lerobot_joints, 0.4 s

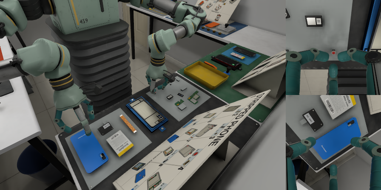R joints 62 54 -70 131 -161 115 -90, 441 -247 90, 32 -3 -95, 51 -84 20, 79, tips 0 -48 146, 41 24 146, -41 24 146. L joints 73 33 -90 117 -142 107 -10, 410 118 31, 0 0 -100, 50 -87 0, 20, tips 0 18 133, 16 -9 133, -16 -9 133. Torso joints 416. Base. Camera 793 -271 517, -56 45 -70, 62 78 1
{"right_j1.pos": 62.3, "right_j2.pos": 54.2, "right_j3.pos": -70.2, "right_j4.pos": 131.5, "right_j5.pos": -160.7, "right_j6.pos": 115.1, "right_j7.pos": -89.5, "right_grip.pos": 56, "right_thumb_x.pos": 0.0, "right_thumb_y.pos": -48.1, "right_thumb_z.pos": 146.5, "right_index_x.pos": 41.0, "right_index_y.pos": 24.0, "right_index_z.pos": 146.5, "right_middle_x.pos": -41.0, "right_middle_y.pos": 24.0, "right_middle_z.pos": 146.5, "left_j1.pos": 72.5, "left_j2.pos": 33.1, "left_j3.pos": -90.3, "left_j4.pos": 116.9, "left_j5.pos": -141.7, "left_j6.pos": 106.6, "left_j7.pos": -9.7, "left_grip.pos": 14, "left_thumb_x.pos": 0.0, "left_thumb_y.pos": 18.1, "left_thumb_z.pos": 132.9, "left_index_x.pos": 15.8, "left_index_y.pos": -9.1, "left_index_z.pos": 132.9, "left_middle_x.pos": -15.7, "left_middle_y.pos": -9.1, "left_middle_z.pos": 132.7, "t1.pos": 416.1, "forward.pos": 0.0, "left.pos": 0.0, "turn_left.pos": 0.0}

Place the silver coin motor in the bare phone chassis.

{"right_j1.pos": 62.3, "right_j2.pos": 54.2, "right_j3.pos": -70.2, "right_j4.pos": 131.5, "right_j5.pos": -160.7, "right_j6.pos": 115.1, "right_j7.pos": -89.5, "right_grip.pos": 56, "right_thumb_x.pos": 0.0, "right_thumb_y.pos": -47.5, "right_thumb_z.pos": 146.4, "right_index_x.pos": 41.3, "right_index_y.pos": 24.3, "right_index_z.pos": 146.5, "right_middle_x.pos": -41.3, "right_middle_y.pos": 24.3, "right_middle_z.pos": 146.5, "left_j1.pos": 71.3, "left_j2.pos": 33.0, "left_j3.pos": -90.9, "left_j4.pos": 115.7, "left_j5.pos": -142.5, "left_j6.pos": 105.3, "left_j7.pos": -10.0, "left_grip.pos": 14, "left_thumb_x.pos": 0.0, "left_thumb_y.pos": 17.9, "left_thumb_z.pos": 132.9, "left_index_x.pos": 15.9, "left_index_y.pos": -9.4, "left_index_z.pos": 132.8, "left_middle_x.pos": -15.9, "left_middle_y.pos": -9.2, "left_middle_z.pos": 132.7, "t1.pos": 416.1, "forward.pos": 0.0, "left.pos": 0.1, "turn_left.pos": 0.0}
